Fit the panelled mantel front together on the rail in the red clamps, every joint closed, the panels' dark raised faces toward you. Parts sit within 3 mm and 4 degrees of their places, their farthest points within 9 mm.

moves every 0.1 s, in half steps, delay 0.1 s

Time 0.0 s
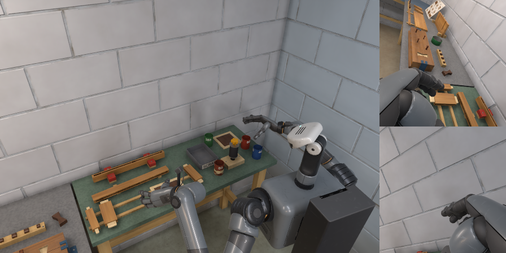C535 R580718556410537478465468588096t517487622i529606624m506607625r482607621e693761509 L467721456471548583587477544096t517513622i529394624m506393625r482393621e527752365

hold
R500496500 L500496500
R500488500e500488500 L500488500e500488500
R500476500e501474498 L500476500e502476501
R500464500e501462498 L500464500e503464499
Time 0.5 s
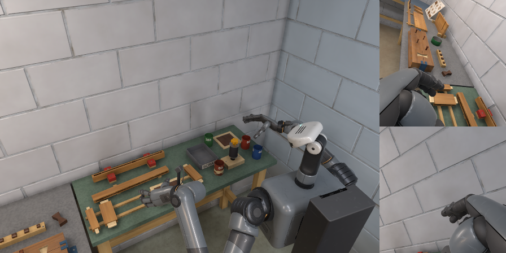C535 R580716556410537478465468588096t517487622i529606624m506607625r482607621e693760509 L467719456471548583587477544096t517513622i529394624m506393625r482393621e527751365

R501456498e499458502 L500456500e498456499
R500446500e499452506 L500446500e489450499
R500450500e500454504 L500450500e493454501
R500458500e500458500 L500458500e500458500
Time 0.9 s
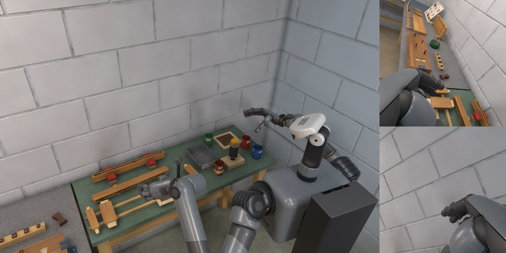C535 R580705556410537478465468588096t517487622i529606624m506607625r482607621e693750510 L467708456471548583587477544096t517513622i529394624m506393625r482393621e526741365

R500460500e501460498 L500460500e502460501
R500458500e500458500 L501458498e502458501
R500458500e500458500 L500458500e500458500
R500458500e500458500 L500458500e500458500
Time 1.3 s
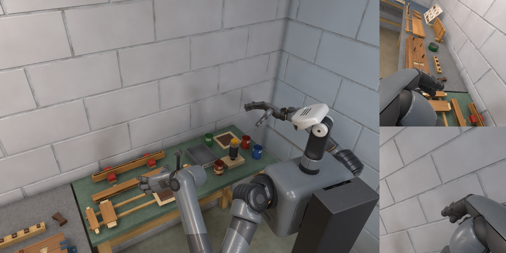C535 R580696556410537478465468588096t517487622i529606623m506607625r482607621e693741510 L467699456471548583587477544096t517513622i529394624m506393625r482393621e526732365

R500458500e500458500 L500456500e500458500
R500460500e501458498 L500458500e500458500
R500458500e500458500 L500458500e500458500
R502460501e500460500 L500460500e502460501
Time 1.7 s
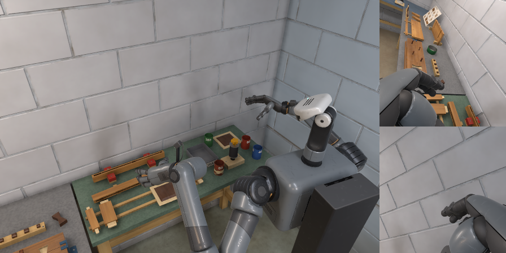C535 R580687556410537478465468588096t517487622i529606623m506607625r482607621e693732510 L467690456471548583587477544096t517513622i529394624m506393625r482393621e525723365

R502458501e500458500 L500458500e500458500
R500460500e500460500 L502460501e500460500
R500460500e500460500 L502460501e503460499
R500466500e500462496 L500466500e507464499
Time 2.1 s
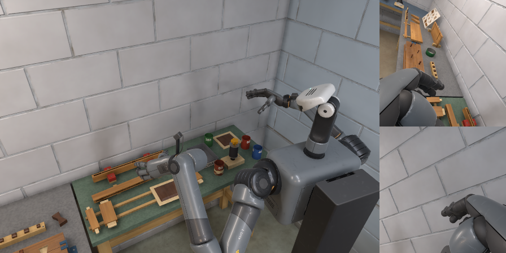C535 R580678556410537478465468588096t517487622i529606623m506607625r482607621e693723510 L467681456471548583587477544096t517513622i529394624m506393625r482393621e525714365

R500474500e502470492 L500474500e513470500
R501486498 Le509484500
R501496498 L500496500
hold
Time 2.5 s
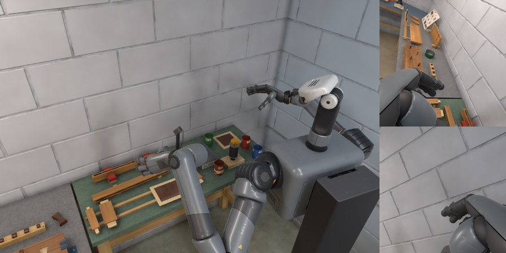C535 R580674555410537478465468588096t517487622i529606623m506607625r482607621e693717509 L467677456471548583587477544096t517513622i529394624m506393625r482393621e527708365

hold
hold
hold
B504500502
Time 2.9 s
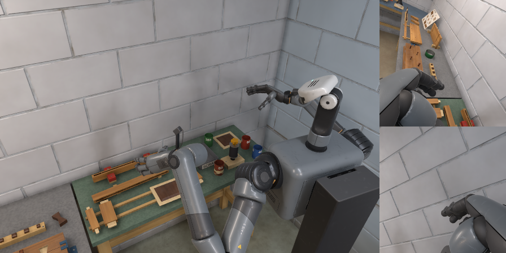C535 R580674556410537478465468588096t517487622i529606623m506607625r482607621e693717509 L467677456471548583587477544096t517513622i529394624m506393625r482393621e527708365

B515500507
B529500515
B543501522
R491508516 L492504514 B552501527
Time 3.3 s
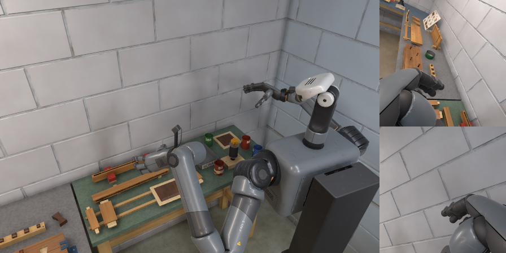C535 R575673561410537476463467587096t517487622i529606623m506607625r482607621e689717516 L464676459469547582586477546096t517513622i529394624m506393625r482393621e526708370

L494504508 B558502528
R497500503 L497502501 B560502528
B558502527
B551501523
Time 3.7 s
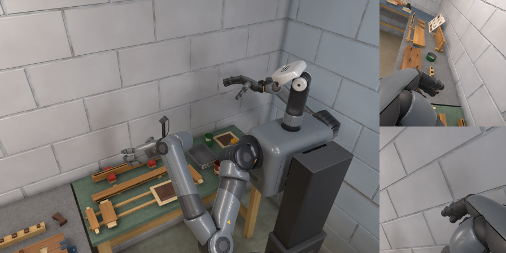C535 R552674582413537468455468584096t517487622i529606623m506607625r482607621e672717545 L451677470462548579581477553096t517513622i529394624m506393625r482393621e522708385

B541501519
L503498497 B529501513
B514500507
hold
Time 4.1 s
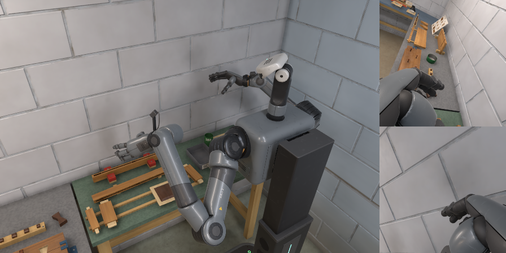C535 R537674595415538463451469581096t517487622i529606623m506607625r482607621e658717565 L442677478458549577578477558096t517513622i529394624m506393625r482393621e518708396

hold
L493510492496500498500t500497501i500503501m500504500r500504500 B500500500
L469528501492502494500t500491502i499509501m500509500r501510500
L444550507486504492500t500489501i499511501m500512500r501512500
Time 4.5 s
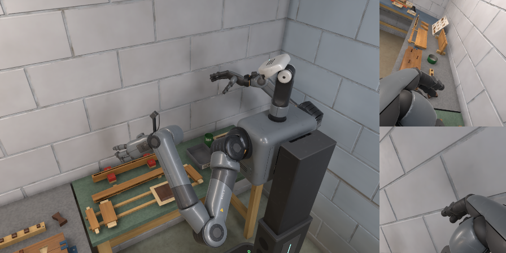C535 R539673592415537464451468581096t517487622i529606623m506607625r482607621e657717566 L442678476459550576578477558096t517511622i529396624m506396625r482396621e517707397

R493504506 L432566504481504489500t500489501i499512500m500512500r501512500
L432576495479504488500t500489500i499511500m500512500r501512500
R503496495 L433580491478504490500t500489500i499511500m500512500r501512500
L437584493478504490500t500490500i500504500m500505500r500505500
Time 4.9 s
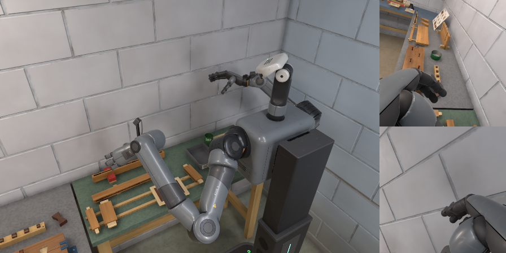C535 R538674594415537463451468581096t517487622i529606623m506607625r482607621e657717566 L428693476466563570578478558067t517496624i527412625m506412625r484412621e513704396

L437590498478504490500t500497500i500504500m500505500r500504500
L439592498477504492500t500497500i500503500
L443592496477504494500t500493500i500505500
L447594491478506494500t500500499i500501500e469496514
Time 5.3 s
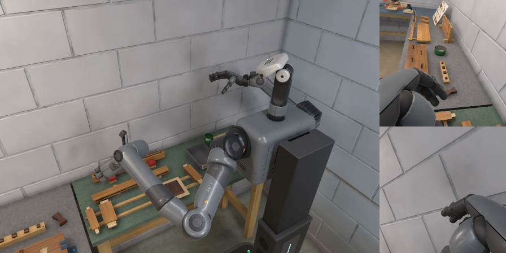C535 R538674594415537463451468581096t517487622i529606623m506607625r482607621e657717566 L415713475473576559579483559055t517489624i527418625m506418625r484418621e506700397

L452594489478506494500t500494500i500504500m500502500e470502517
L453596487478504494500t500502500i500499500m500501500
L453596487478504494500m500499500
L456596486478506494500m500499500
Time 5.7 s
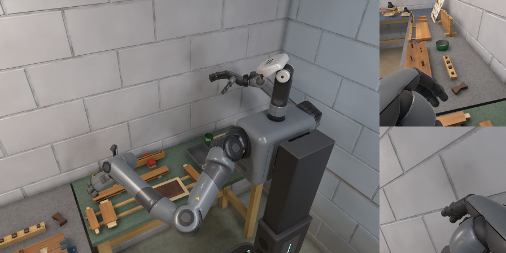C535 R538674593415537463451468581096t517487622i529606623m506607625r482607621e657717566 L404734472479585547581488558050t517486624i527420625m506419625r484418621e500699400

L457598484478506494500
L460598482479506497500e471514530
L462598478479506497500e473522534
L466594478479506497500e475520535
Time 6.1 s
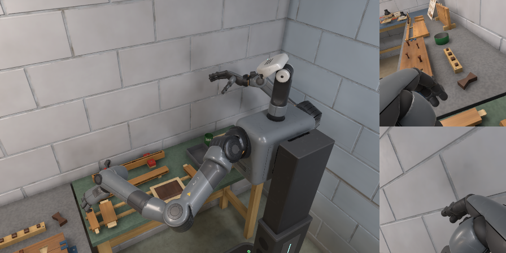C535 R538674594415537463451468581096t517487622i529606623m506607625r482607621e657717566 L395756468484593534583494555053t517488624i527419625m506418625r484418621e492700406

L470588480479506497500e475518535
L478566486486504498500e482516529
L485544489489502499500
L494520495
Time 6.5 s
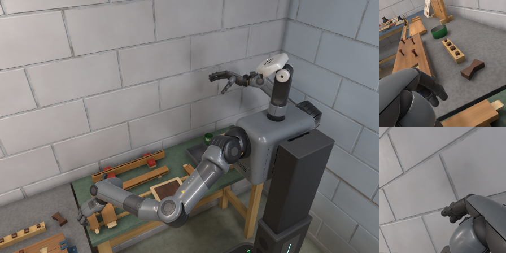C535 R538674594415538463451468581096t517487622i529606623m506607625r482607621e657717566 L389772464487597523585499552053t517488624i527419625m506418625r484418621e488704413

R503500499
hold
hold
L500492504502504496500
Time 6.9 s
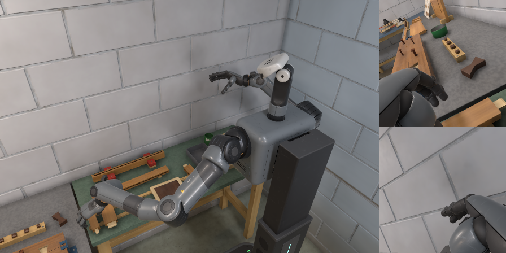C535 R538674593415537463451468581096t517487622i529606623m506607625r482607621e657717566 L389774463487597521585500552053t517488624i527419625m506418625r484418621e487705414

L499480513506508492500
L495460524508512484500
L492450536506514477500
L487454547497508472500
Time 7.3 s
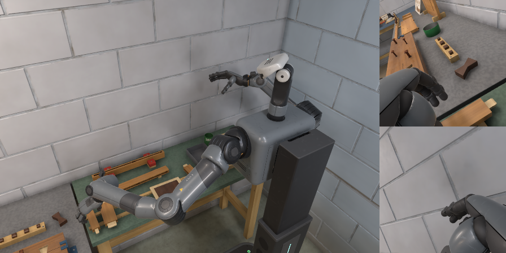C535 R538674593415537463451468581096t517487622i529606623m506607625r482607621e657717566 L388768467497597525588491546053t517488624i527419625m506418625r484418621e485703415

L485472552487500472500
L483500543475494482500e450498576
L485528524469492495500
L492548503469494505500
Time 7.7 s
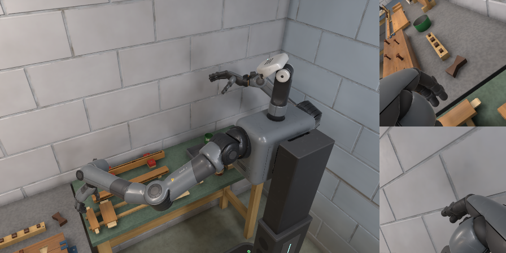C535 R538674594415537463451468581096t517487622i529606623m506607625r482607621e657717566 L386765476513598513585482549053t517488624i527419625m506418625r484418621e474700427

L494554489470498513500e486498531
L498548481479500512500e488490517
L497532483487500509500e492488507
L501520489e497494503
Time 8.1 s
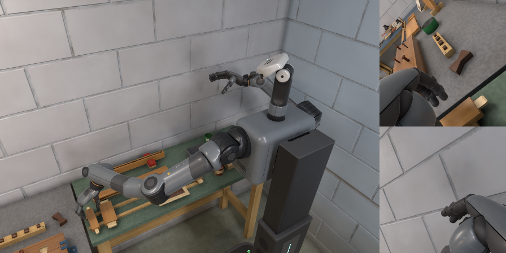C535 R538674593415537464451468581096t517487622i529606623m506607625r482607621e657717566 L384775473506600495585498552053t517488624i527419625m506418625r484418621e471700435

L500506500497502501500
hold
hold
L501512498
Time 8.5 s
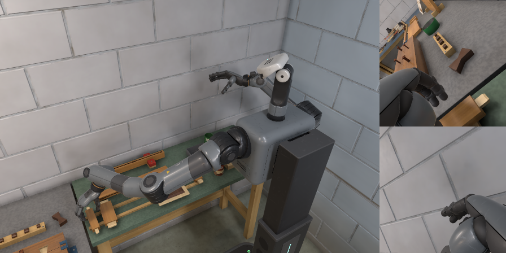C535 R538674594415537463451468581096t517487622i529606623m506607625r482607621e657717566 L384777473504600493585500552053t517488624i527419625m506418625r484418621e470699435

L502528496
L502534496e497504512
L501534498e497502512
L499528497
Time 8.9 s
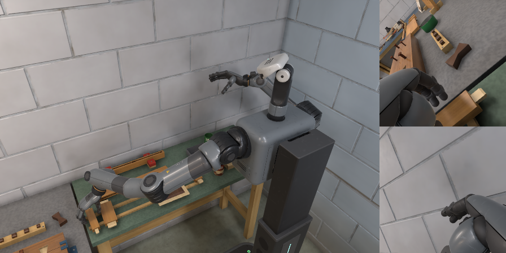C535 R538674593415537463451468581096t517487622i529606623m506607625r482607621e657717566 L384782472505600493585500552053t517488624i527419625m506418625r484418621e470700437

L503526499
L503514499
hold
hold
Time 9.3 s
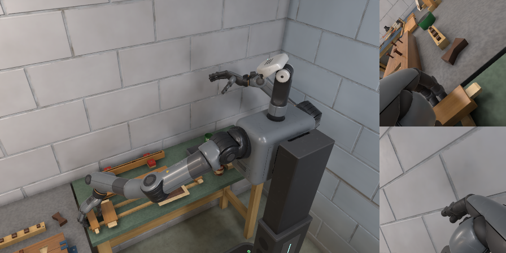C535 R538674593415537463451468581096t517487622i529606623m506607625r482607621e657717566 L384787472505600493585500552053t517488624i527419625m506418625r484418621e470702439

hold
hold
hold
L498498499
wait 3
L500500500t500495500i500505500m500505500r500505500
hold
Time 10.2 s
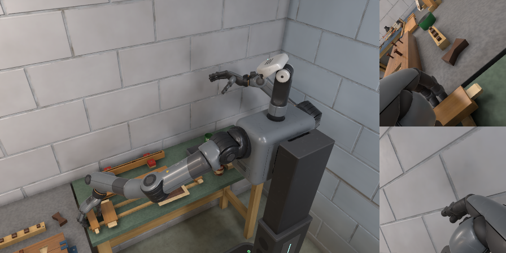C535 R538674594415537463451468581096t517487622i529606623m506607625r482607621e657717566 L384786472505600493585500552053t517488624i527419625m506418625r484418621e470702439

Lt500495500i500505500m500505500r500505500
Lt500496500i500505500m500505500r500505500
Lt500496500i499506500m500505500r500505500
Lt500496500i499506500m500505500r500505500
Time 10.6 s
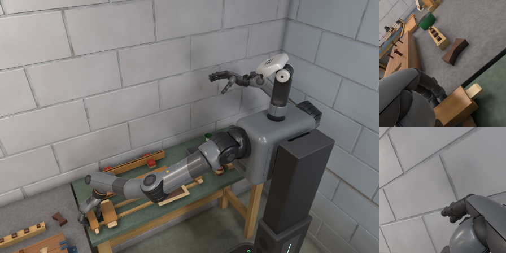C535 R538674594415537463451468581096t517487622i529606623m506607625r482607621e657717566 L384787472505600493585500552041t517482624i526425625m506425625r485424621e470702439

Lt500496500i499506500m500505500r500505500
Lt500496500i499506500m500505500r500505500
Lt499500500i500501500m500505500r500505500
Lt500492498i500505498m500502499r501507500
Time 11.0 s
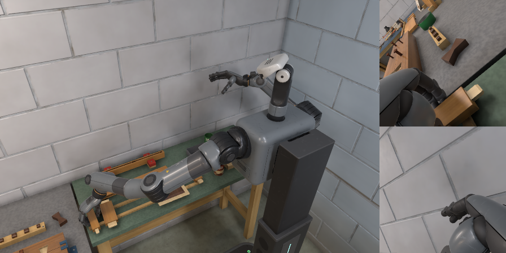C535 R538674594415537463451468581096t517487622i529606623m506607625r482607621e657717566 L384786472504600493585500552032t517480624i525431625m506431625r485430621e470702439

Lt502475494i499514496m500505498r500503499
Lt504460486i498521493m500509496r500505498
Lt504457483i498523492m500511496r500507498
Lt505457482i498525491m500512496r500506498
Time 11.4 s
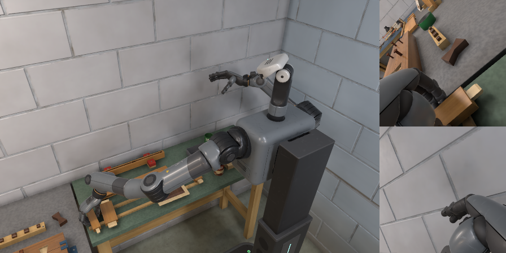C535 R538674594415537463451468581096t517487622i529606623m506607625r482607621e657717566 L384786472504600493585500552029t517478624i525433625m506433624r486432621e470702439

Lt505458482
Lr501507498
hold
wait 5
L500496500
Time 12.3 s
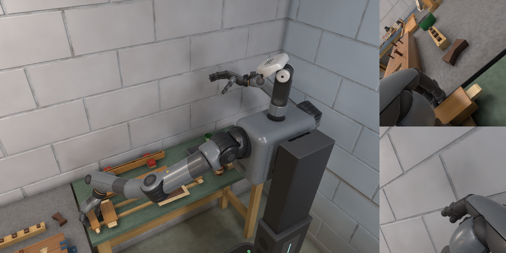C535 R538674594415537463451468581096t517487622i529606623m506607625r482607621e657717566 L384786472504600493586500552028t517477624i525433625m506432625r486432621e470702439

L500486500
L498472499
L500460500
L500460500
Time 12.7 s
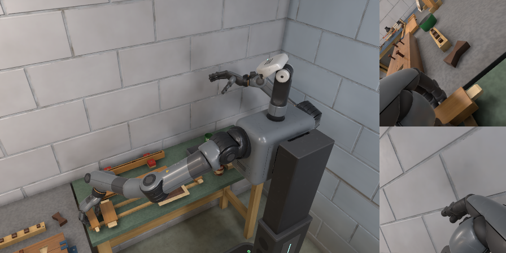C535 R538674594415537463451468581096t517487622i529606623m506607625r482607621e657717566 L384783472504600493586500552028t517477624i525433625m506432625r486432621e470700438

L501468503
L500480500
L500492500
L500498500
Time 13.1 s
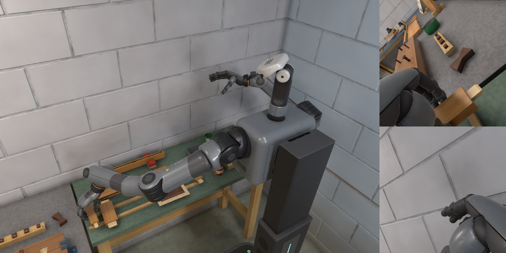C535 R538674594415537463451468581096t517487622i529606623m506607625r482607621e657717566 L384777472504600493585500552028t517477624i525433625m506432625r486432621e469696435

hold
hold
L502492514502498501500
L503484532505496503500
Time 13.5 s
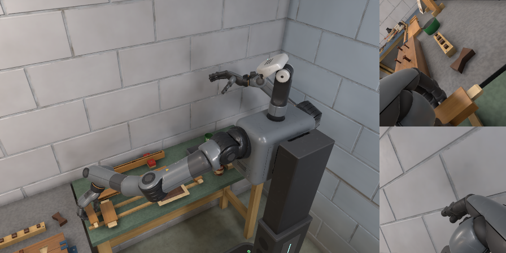C535 R538674593415537463451468581096t517487622i529606623m506607625r482607621e657717566 L384776472505600493585500552028t517477624i525433625m506432625r486432621e469696435

L504472553510494502500
L508462570512492503500
L509456581514490504500e493506525
L511454586514490502500t506459482m500513494
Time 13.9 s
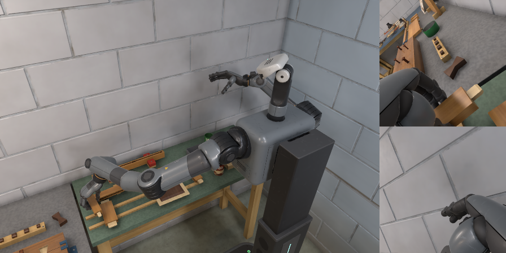C535 R538674593415537463451468581096t517487622i529606623m506607625r482607621e657717566 L385770484502600501583498556028t517477624i525433625m506432625r486432621e468695438

L515452588514490502500
L516452584515490505500
L518452585515490505500
L521450584515490505500
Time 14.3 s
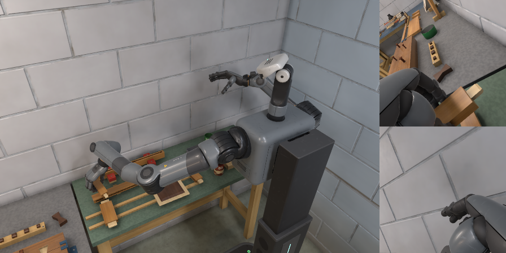C535 R538674594415537463451468581096t517487622i529606623m506607625r482607621e657717566 L388760503499599512578494562027t518477624i525433625m506433624r486433621e466696444

L521452578515492507500
L518456570513492506500
L515466553512494503500e492488523
L511478534508496502500
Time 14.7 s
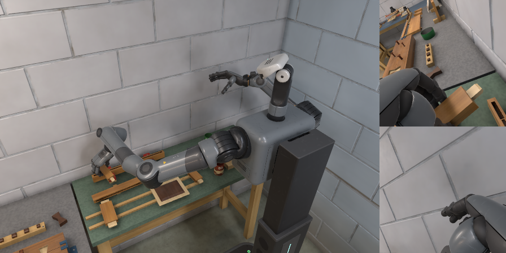C535 R538674594415537463451468581096t517487622i529606623m506607625r482607621e657717566 L392750520494597522574490566027t518477624i525433625m506433624r486433621e464696450

L504488515
hold
L500500500
hold
hold
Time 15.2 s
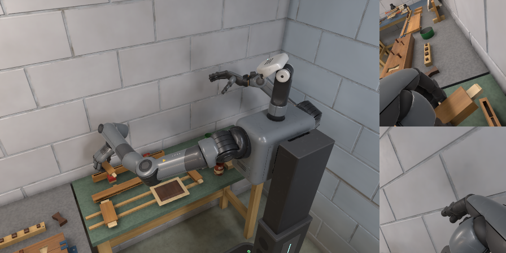C535 R538674594415537463451468581096t517487622i529606623m506607625r482607621e657717566 L393748523493597524574489567027t518477624i525433625m506433624r486433621e464694452

hold
R500504500 L501504498
R500518500e500518500 L501518498e501518498
R500534500e500536500 L500534500e500536500
R500544500e500544500 L500546500e500544500
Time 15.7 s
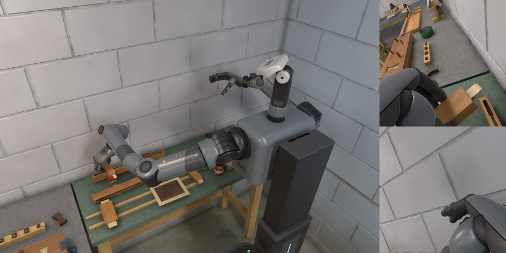C535 R538677593415537463451468581096t517487622i529606623m506607625r482607621e657718566 L393751523493597524574489567027t518477624i525433625m506433624r486433621e464696452

R500546500e501544498 L499544502e500542500
R502542501e500542500 L500540500e500542500
R503524499e497530505 L500524500e499532497
Lt504459482m500513495
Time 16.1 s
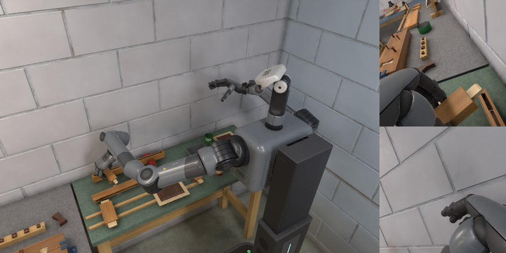C535 R538686594415537463451468581096t517487622i529606623m506607625r482607621e657728566 L393760523493597524574489567027t518477624i525433625m506433624r486433621e464705452

R500500500
hold
hold
hold
B500500503
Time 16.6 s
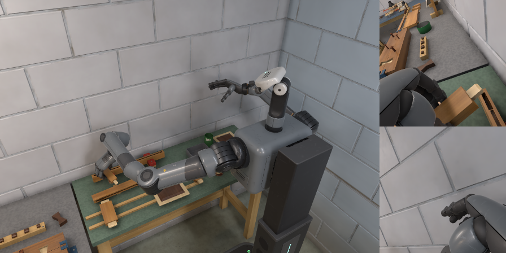C535 R538686594415537463451468581096t517487622i529606623m506607625r482607621e657729566 L393760523493597524574489567027t517477624i525433625m506433625r486433621e464707452

B500500515
R501500498 B500500533
R497500497 L498500495 B500500552
L497502492 B500500561
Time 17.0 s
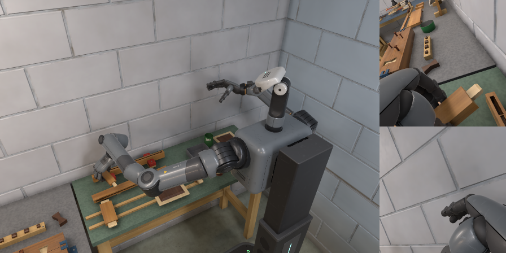C535 R534686592416537460448468579096t517487622i529606623m506607625r482607621e653729569 L391760515492597523571489570027t517477624i525433625m506433625r486433621e465707447

B500500563
B500500555
B500500543
B500500524
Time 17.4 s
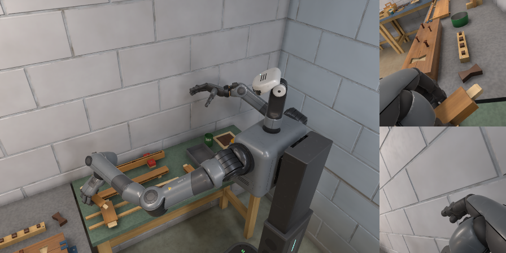C535 R512686579425538446434468568096t517487622i529606623m506607625r482607621e635729579 L386761478488597522557489581027t517477624i525433625m506433625r486433621e471707425

L502498505
R505500504 L501498507
hold
R502500501
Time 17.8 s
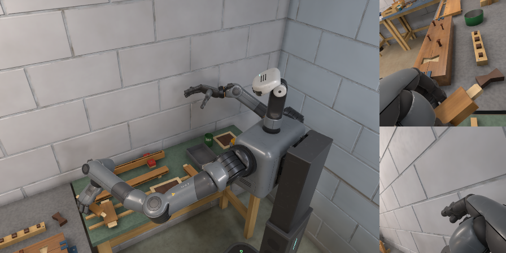C535 R508686576427537442432468566096t517487622i529606623m506607625r482607621e630729581 L387761470487597522554489584027t517477624i525433625m506433625r486433621e473707420

hold
hold
hold
hold
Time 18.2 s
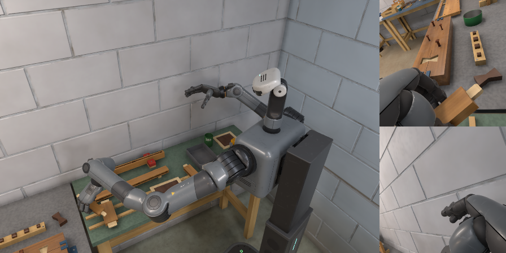C535 R508686576427537443432468566096t517487622i529606623m506607625r482607621e631729581 L387760470487597521554489584027t517477624i525433625m506433625r486433621e473707420

L510500518503498497500
L518500537507494494500
L528502564511492490500
L537502583516488485500
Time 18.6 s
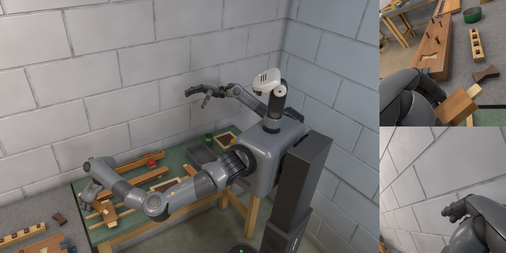C535 R508686576427537443432468566096t517487622i529606623m506607625r482607621e630729581 L389761474488596524552486584027t517477624i525433625m506433625r486433621e473708422

L543502597518486484500
L547500599517486486500
L549500600515488487500
L548500601513488486500e492504560
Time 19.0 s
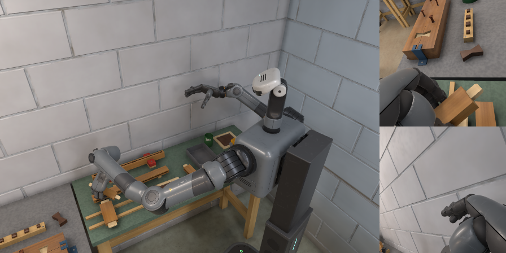C535 R508686576427537443432468566096t517487622i529606623m506607625r482607621e630729581 L397761494495594535541470586027t517477624i525433625m506433625r486433621e471711432

R502500501 L548502601512486488500e489494561
L548502601510486492500e494496561
L552502599508486493500
L553500599508486493500e500496568
